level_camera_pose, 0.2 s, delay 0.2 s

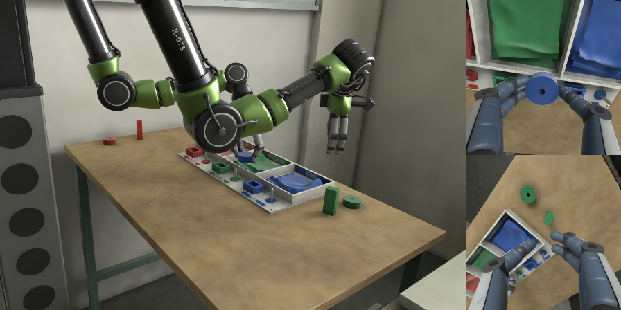R 271 326 955, 0 100 0, -6 0 -100, 24, tips 0 -21 146, 12 20 147, -12 20 147. L 60 426 1128, -1 100 0, 65 1 -76, 41, tips 0 28 145, 12 -29 147, -12 -30 147. Base. Camera 513, 1 35 93, 100 -4 0
R568581489500600500494500400024t500500500i500500500m500500500 L515607532499600500565501424041t500500500i500500500m500500500 B500500500

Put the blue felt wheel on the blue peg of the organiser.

L529606503500600500561500420026t500485496i500513497m500514497
